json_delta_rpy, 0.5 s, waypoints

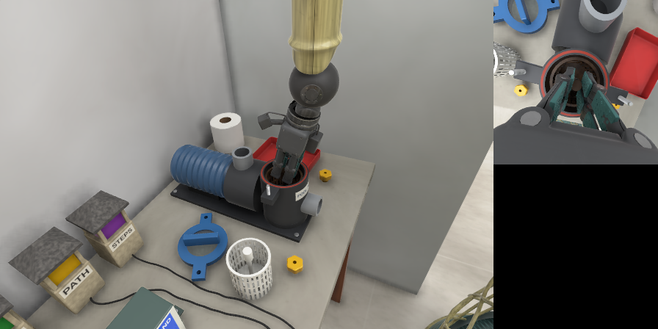R 554 -452 154, 19 -20 -96, -71 -70 0, 16. Base. Camera 737 41 596, -15 -77 -62, -96 27 -11

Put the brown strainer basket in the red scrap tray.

{"arm": {"position": {"x": -3.1, "y": -8.0, "z": 147.9}, "rotation": {"roll": 0.0, "pitch": -0.1, "yaw": 0.0}, "grip": 0.10}, "base": {"forward": 0.1, "left": 0.0, "turn_left": 0.0}}
